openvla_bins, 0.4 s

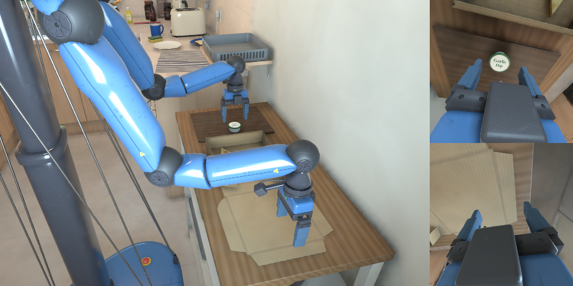R 196 217 829, 1 84 54, 23 53 -82, 94. L 82 -109 1336, 1 84 54, -97 13 -19, 82. Base. Camera 717, -1 -84 -54

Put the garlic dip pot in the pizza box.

128 128 128 128 128 128 255 129 126 130 129 129 129 223 128 128 128
